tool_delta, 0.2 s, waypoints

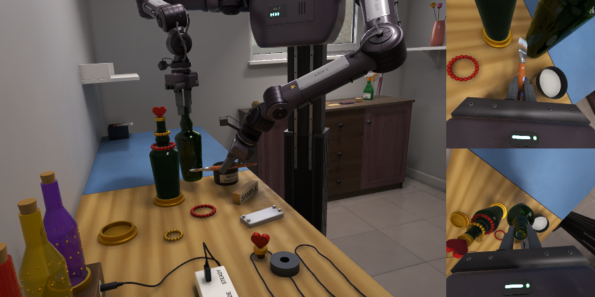R -135 162 1060, -1 100 1, 56 -1 83, 26. L -17 343 988, -55 79 28, 20 -20 96, 10. Base. Camera 429, -2 27 96, 100 6 0

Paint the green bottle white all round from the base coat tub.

R499500499501499500474 L513505485499500501490 B500500500
